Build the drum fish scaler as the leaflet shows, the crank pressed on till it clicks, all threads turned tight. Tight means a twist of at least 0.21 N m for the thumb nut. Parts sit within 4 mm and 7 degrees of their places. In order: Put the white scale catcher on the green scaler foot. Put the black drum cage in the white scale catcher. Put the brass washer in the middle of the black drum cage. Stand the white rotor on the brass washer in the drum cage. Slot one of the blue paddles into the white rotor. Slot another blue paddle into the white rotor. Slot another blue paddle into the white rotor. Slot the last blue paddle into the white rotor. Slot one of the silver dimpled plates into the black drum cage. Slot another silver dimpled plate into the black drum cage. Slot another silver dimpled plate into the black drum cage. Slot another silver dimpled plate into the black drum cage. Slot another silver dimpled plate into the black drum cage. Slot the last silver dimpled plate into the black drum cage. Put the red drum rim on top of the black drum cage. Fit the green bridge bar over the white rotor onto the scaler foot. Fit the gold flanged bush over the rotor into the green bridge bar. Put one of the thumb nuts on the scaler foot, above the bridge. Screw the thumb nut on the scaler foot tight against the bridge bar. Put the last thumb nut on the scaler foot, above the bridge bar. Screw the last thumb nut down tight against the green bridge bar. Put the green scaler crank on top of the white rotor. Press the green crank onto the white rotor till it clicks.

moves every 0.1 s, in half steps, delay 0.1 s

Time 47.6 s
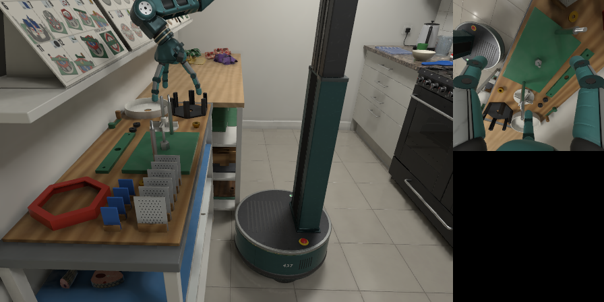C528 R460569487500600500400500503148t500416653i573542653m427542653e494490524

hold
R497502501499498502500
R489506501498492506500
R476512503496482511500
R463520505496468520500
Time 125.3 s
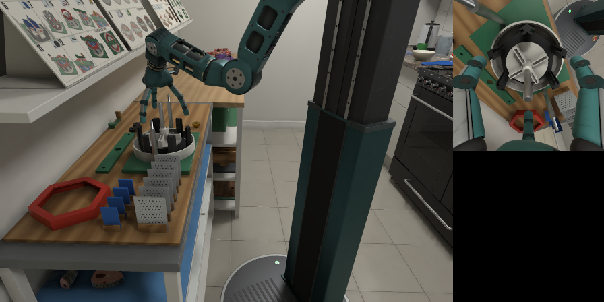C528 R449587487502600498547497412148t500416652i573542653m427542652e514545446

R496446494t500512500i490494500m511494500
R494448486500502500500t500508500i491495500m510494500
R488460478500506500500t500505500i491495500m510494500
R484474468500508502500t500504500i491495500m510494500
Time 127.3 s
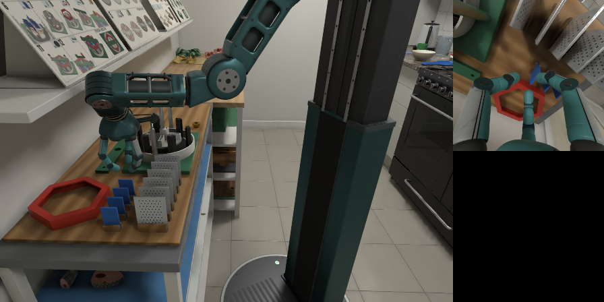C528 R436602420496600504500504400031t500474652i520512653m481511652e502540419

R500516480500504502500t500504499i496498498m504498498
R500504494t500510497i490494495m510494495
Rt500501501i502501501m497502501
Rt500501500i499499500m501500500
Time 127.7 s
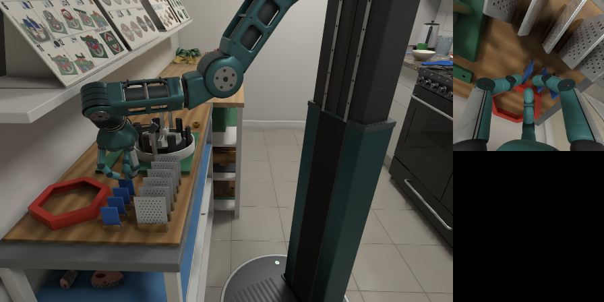C528 R435605416495600505497505400014t500481650i512507649m489507649e500538416

Rt500496502i508505504m492505504
Ri505503502
hold
R498500500
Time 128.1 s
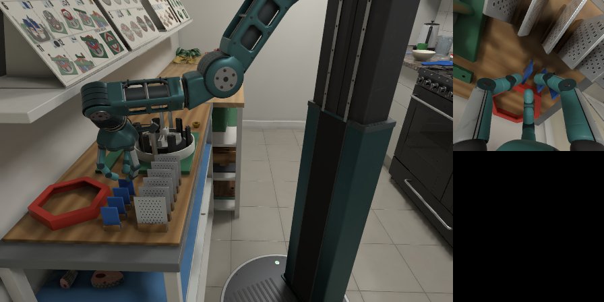C528 R435605416495600504497504400026t500478652i518511652m482510652e500538416

hold
hold
hold
R500514500500500496500t500504500i496497500m504498500
R500526500500500494500
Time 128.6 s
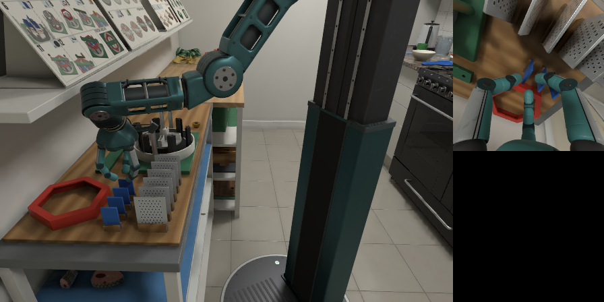C528 R435605416495600504497504400028t500478652i519511653m481511652e500538416

R498528500500500492500t500504500i495497500m505497500
R498526500500500494500t500504500i495497500m505497500
R500516500500500496500t500504500i495497500m505497500
Rt500504500i495497500m505497500
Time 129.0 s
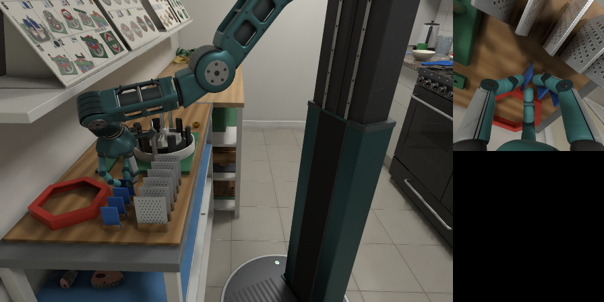C528 R435610416500600504497504400017t500482652i514508653m486508653e495534415

Rt500504501i495497500m505497500
Rt500504501i495497500m505497500
Rt500499500i494497500m505497500
Rt500503498i497498498m503498498
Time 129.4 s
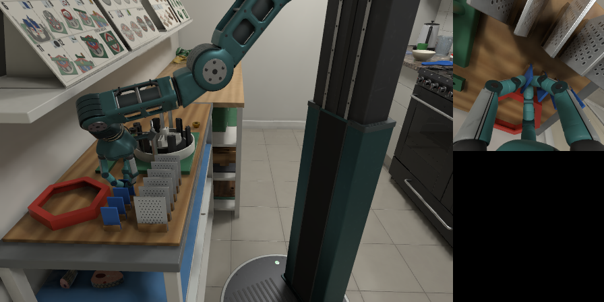C528 R435611416501600504497504400007t500486654i509505654m490505653e494534415

Rt500509495i490494493m509495493
Rt500516492i484491488m516491488
Rt500519491i480489486m520489486
R500496500t500518491i481489486
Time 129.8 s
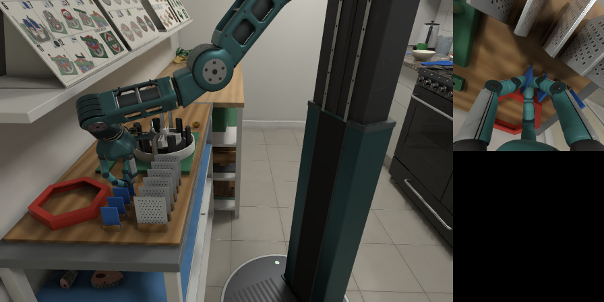C528 R435611416501600504497504400002t500487652i506504652m494504651e494534415

R500482500
R500466502
R502458514
R502458530500500502500
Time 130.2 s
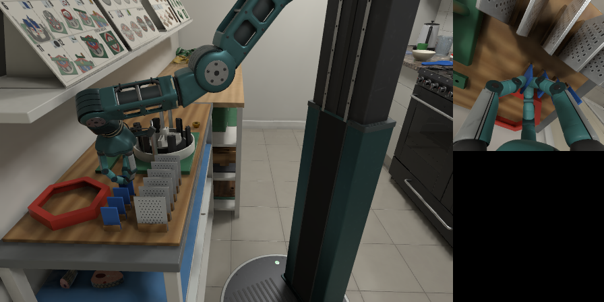C528 R435607416501600504497504400001t500487653i506504652m494503651e496535415

R503454554
R505452572500502502500
R505448582500502502500
R503448584500502502500
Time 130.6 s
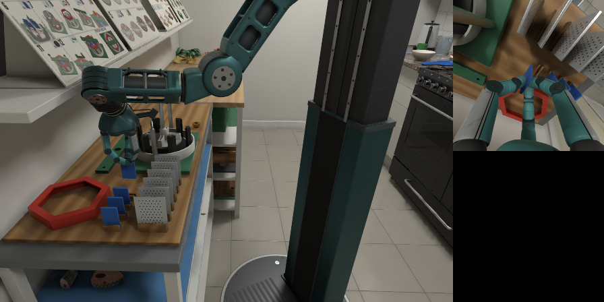C528 R436596429499600504497504400001t500487653i506503651m494503651e501540423

R503448586500502502500
R503450588500500502500
R503458584500500502500
R503466578
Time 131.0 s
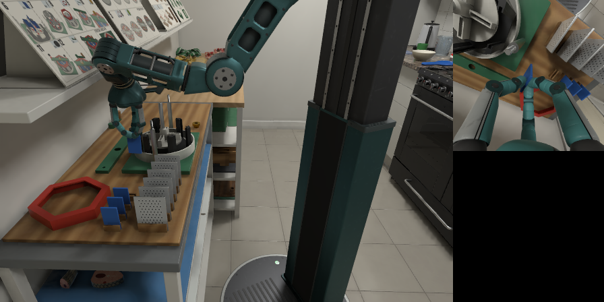C528 R436586446497600503496503400001t500487653i506503651m494503651e502541429

R505476572
R505484568
R505494574502500498500
R505500584
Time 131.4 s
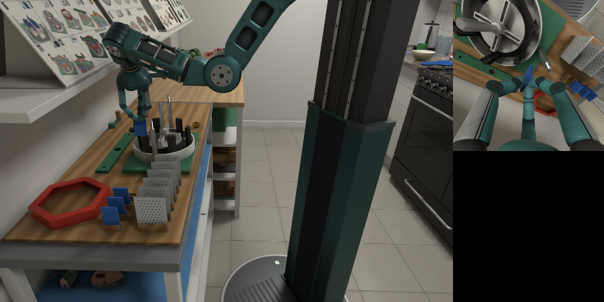C528 R438580464497600503496503400001t500487653i506503651m494503651e502540437

R507506588502498496500
R505512584
R503522568502498498500
R503530548
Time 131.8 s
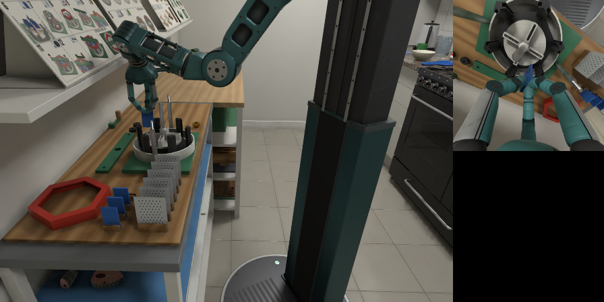C528 R439582480499600504497504400001t500487653i506503651m494503651e501539443

R500534524502500498500
R500534506
R500522498
hold
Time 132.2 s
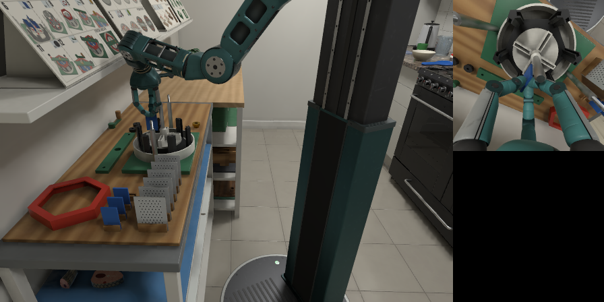C528 R439589487501600504497504400001t500487653i506503651m494503651e500538446

hold
R500500500
R500500500500500502500
R504500500500500508500
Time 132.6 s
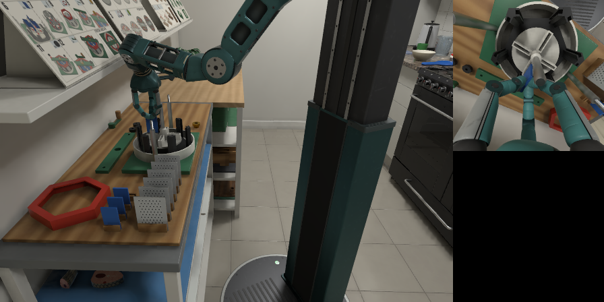C528 R439590486501600505497505400001t500487653i506503651m494503651e501539446

R510498500500500516500
R512498500500500518500
R510498500500500518500
R506500500
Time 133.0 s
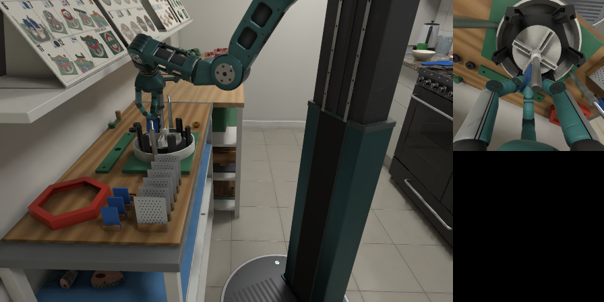C528 R440589486490599505497504400001t500487653i506503651m494503651e506542445

R502504500
R498508500
R500510500
R502506500500500498500
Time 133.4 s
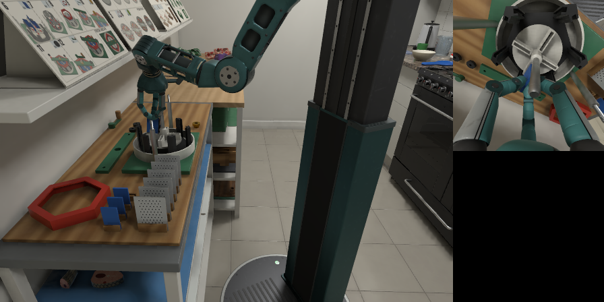C528 R441590487487599505497504400001t500487653i506503651m494503651e509544444

R502502500500500492500
R494502500500500484500
R486506500500500478500
R486516500500500484500
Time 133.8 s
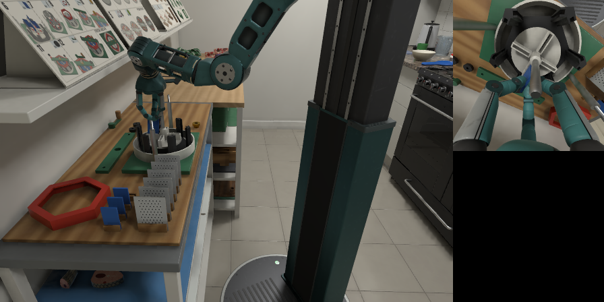C528 R441591487495600505497505400001t500487653i506503651m494503651e506542445

R492526500
R498524500
R500514498500500500500
hold
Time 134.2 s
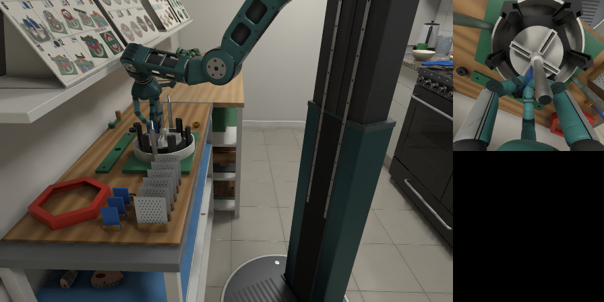C528 R439596487500600504497504400001t500487653i506503651m494503651e501539446

R500502500
hold
hold
hold
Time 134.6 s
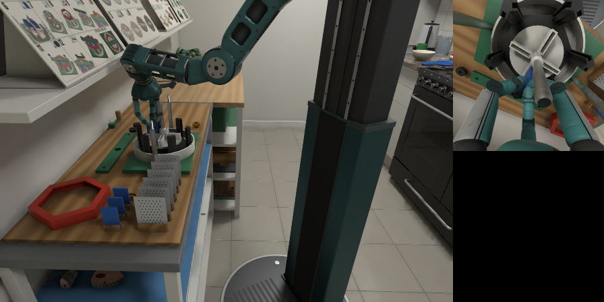C528 R439596487500600504497504400001t500487653i506503651m494503651e501539446

Rt500514493i486492491m514492491
Rt500505498i495497497m505497497
Rt500499500i501500500m499500500
Rt500499500i501501500
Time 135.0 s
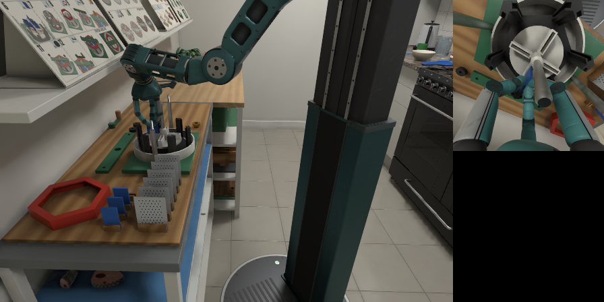C528 R439596487500600504497504400003t500486653i506504652m494504651e501539446

Rt500499500i502501500m498501500
Rt500498499
Rt500495499i506503500m494504500
R500496500t500490499i511506500m488507500
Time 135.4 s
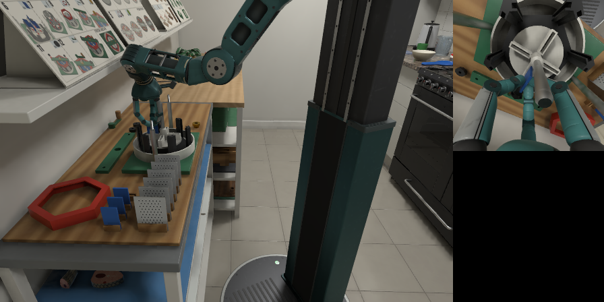C528 R439597487500600504497504400007t500484653i508505652m492505651e501539446

R500478500t500493500m489506501
R498462496500498500500t500498500i507504501m493504501
R488470474500488504500
R475488448500476506500
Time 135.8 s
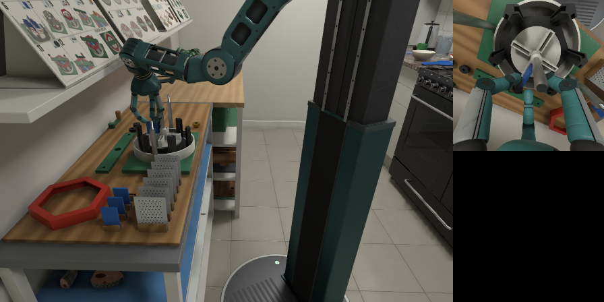C528 R438591486500600504499504400027t500477653i518511652m481511652e501539446

R467504426502466508500
R461512417502462508500
R465518414500462508500
R469520418500464506500
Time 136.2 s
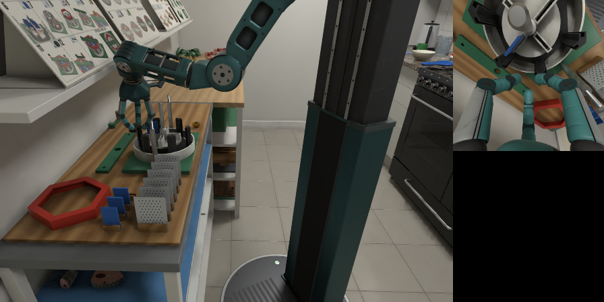C528 R430593467492600504527506404027t500478653i519511652m481511652e504542438

R477518428500470504500
R487514434498474502500
R495514428498472500500
R501516416498470498500
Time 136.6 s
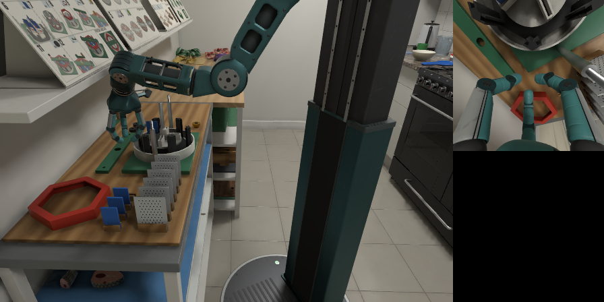C528 R427597452490600502547507412027t500478653i519511652m481511652e506543432

R509518406498466496500
R515518398498464494500
R519518396496464494500
R523518398496464494500
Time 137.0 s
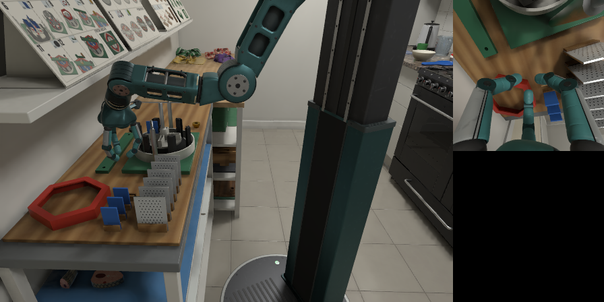C528 R429600433494600500566504425027t500478653i519511652m481511652e509545428

R523518406496466494500
R523518416496470494500
R519516434496476494500
R513512452498482496500
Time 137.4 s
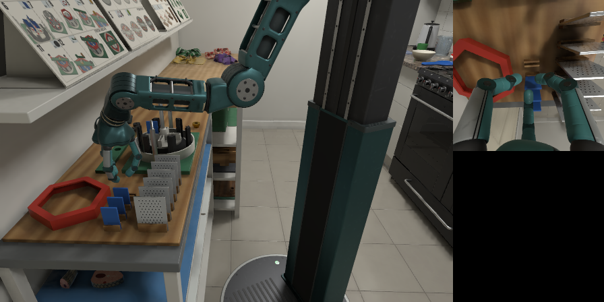C528 R434604413499600496582499443027t500478653i519511652m481511652e513546423

R506506476
hold
hold
hold
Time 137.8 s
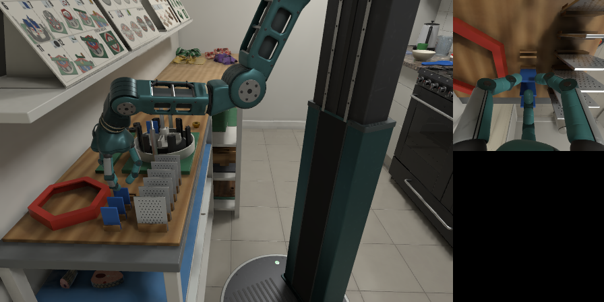C528 R435605409500600496585498448027t500478653i519511652m481511652e513546421

hold
R498510498t500505500i496498500m504498500
R498522498
R500526500t500505500i496497500m504498500
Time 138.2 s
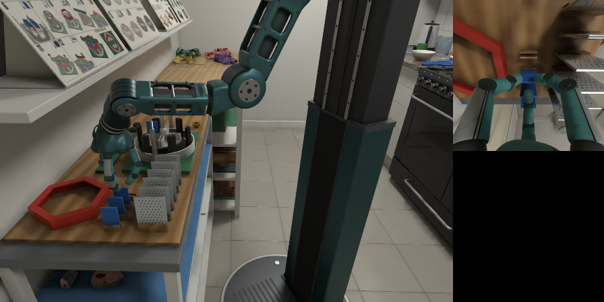C528 R435607409500600496585498448024t500480653i517510653m482510652e513546421

R500524500t500505500i495497500m504498500
R500514500t500505500m504498500
R500504500t500505500i495497500m504498500
Rt500505500i495497500m504498500
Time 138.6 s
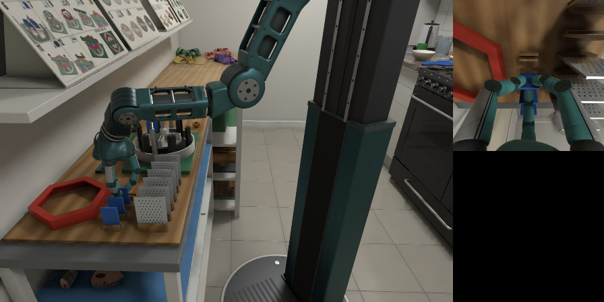C528 R435611409500600496585498448012t500486653i512507653m487508652e513546421

Rt500505500i495497500m504498500
Ri495497500m500500499
Rt500500499i494497499m500500499
Rt500506497i492495495m510494495
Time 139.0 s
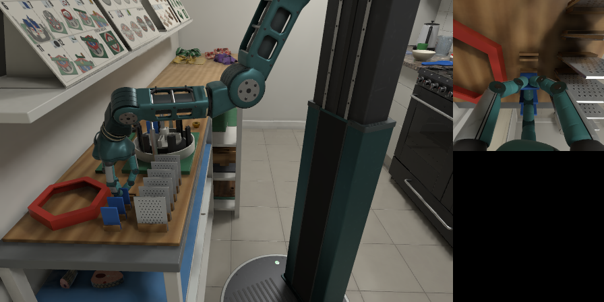C528 R435610409500600496585498448006t500490653i508505654m487507653e513546421

Rt500512493i485492489m518490490
Rt500517491i481489485m523487486
R500496500t500515491
R500480500
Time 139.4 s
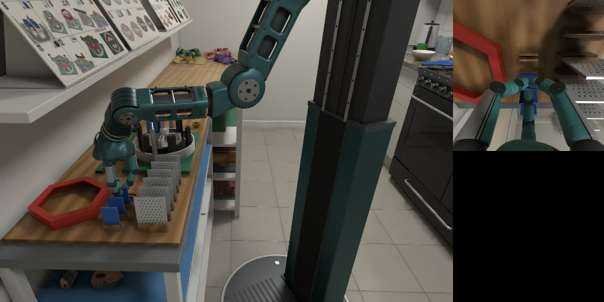C528 R435611409500600496585498448001t500493651i506503652m489506652e513546421

R500464504
R500458518500506500500
R500458538500516500500
R501456562500528502500
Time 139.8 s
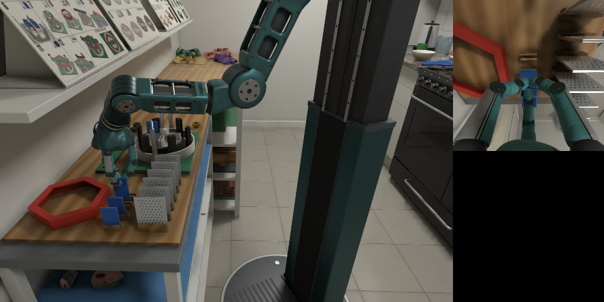C528 R435603411499600496583498445001t500493651i506503652m489506652e514546422

R501452582500536502500
R503452592500538502500
R503452596500540500500
R503452596500540500500
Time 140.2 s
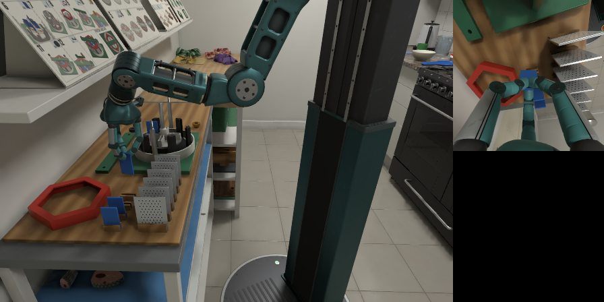C528 R436592432496600496563499422001t500493651i506503652m489506652e513546428

R501452594502540502500
R503454594502540502500
R503458592500538500500
R503464592500536500500
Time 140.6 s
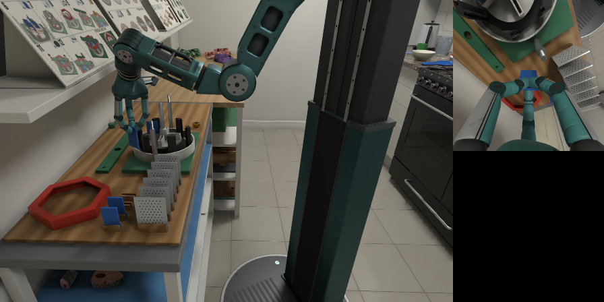C528 R436582452494600497538499407001t500493651i506503652m489506652e509545433

R505468594500536500500
R507472598500538500500
R509474600500540498500
R511478600500542498500
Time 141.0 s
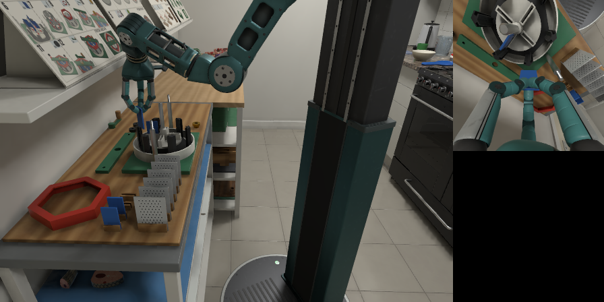C528 R438576473493600498510498400001t500493651i506503652m489506652e503541442

R513484596500542500500
R515492580500536500500
R517498562500530498500
R519504546500528498500
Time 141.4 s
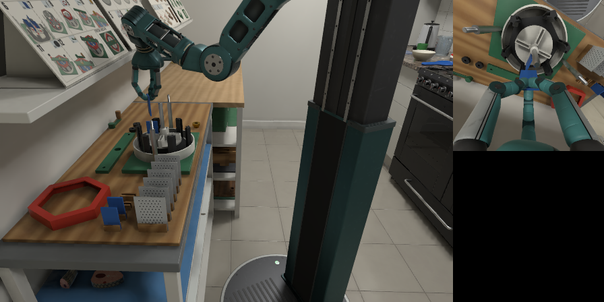C528 R440574490493600499485498401001t500493651i506503652m489506652e500537449

R518508536500526500500
R520514526500522500500
R522516518500522498500
R522520510500522498500
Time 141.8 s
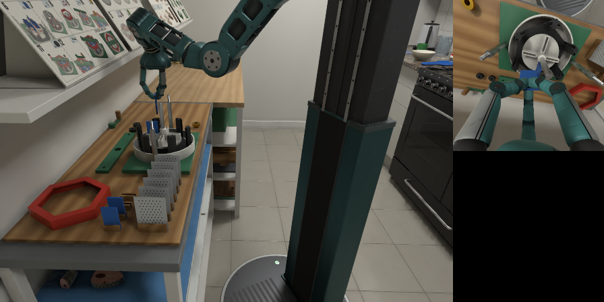C528 R445576497494600499467497406001t500493651i506503652m489506652e499536453

R520524504500522498500
R518536496500522498500
R516546492500522498500
R510548494498514498500
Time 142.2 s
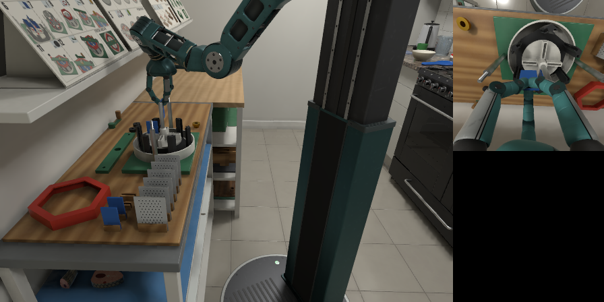C528 R449582497495600500452498413001t500493651i506503652m489506652e501537453

R502542498
R500526500500500500500
hold
hold
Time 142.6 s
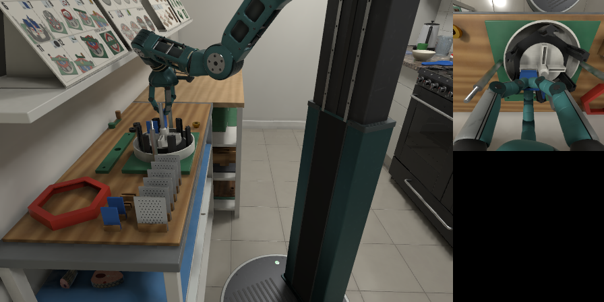C528 R450590497496600500448497415001t500493651i506503652m489506652e502538453

hold
hold
R500500502492500502500
R502502508486498504500
R502502510484498506500
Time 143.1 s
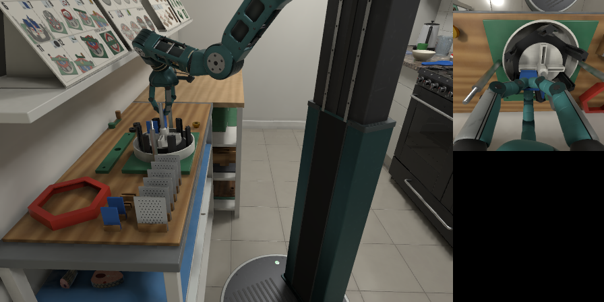C528 R450590497495600496448494415001t500493651i506503652m489506652e502537453

R502500510484500506500
R502500506490500504500
R500502502
R500506498
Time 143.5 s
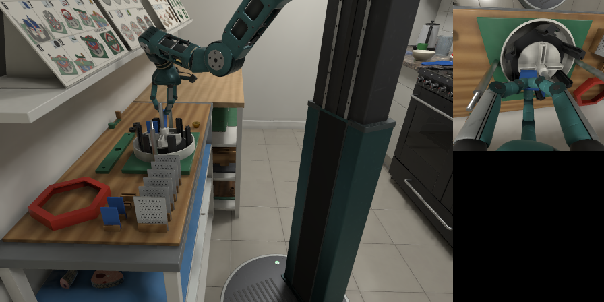C528 R450590498491599487449484415001t500493651i506503652m489506652e502537457

R500508498
R500506500504500500500
R500502502508500500500
R500502494516500500500
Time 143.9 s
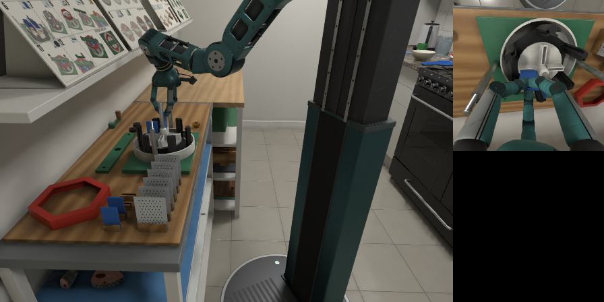C528 R450591498491599489449486415001t500493651i506503652m489506652e503537457

R500506486522500500500
R500518486516500500500
R500526492
R500524498
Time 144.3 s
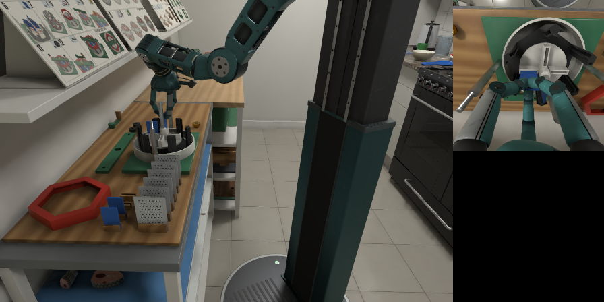C528 R450594496491600500449496414001t500493651i506503652m489506652e505540452

R500516502500500500500
R500508500
hold
hold
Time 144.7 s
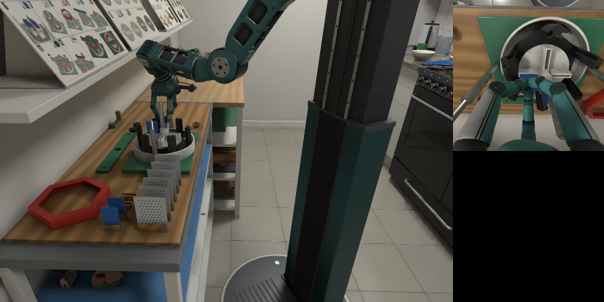C528 R450597497492600500449496414001t500493651i506503652m489506652e505540451

hold
hold
Rt500507495i489494491m514492491
Rt500494499i503502498m502499497
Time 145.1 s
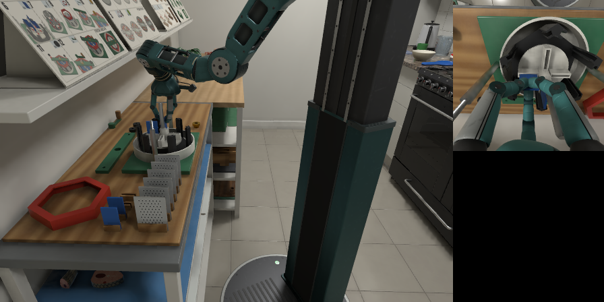C528 R450597496492600501449496414001t500493651i506503652m489506652e505540451

Rt500486501i512507501m493504500
Rt500485502i514508502m491505501
Rt500487502i514508502m491505501
Rt500496501i506503501m496503501
